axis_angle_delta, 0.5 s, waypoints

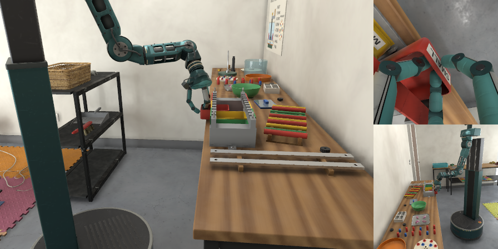R 465 -161 36, 10 -7 -99, 8 99 -6, 15, tips 0 -15 152, 15 9 152, -13 7 152. Base. Camera -116 -1085 355, 46 83 -33, 87 -49 -1

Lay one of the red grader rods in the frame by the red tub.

position: -0.3 0.3 2.1; rotation: -0.60 -0.78 0.19 2.5; gripper: 1.6; thumb: 0.0 -0.1 0.0; index: -0.2 0.0 0.0; middle: -0.1 0.1 0.0
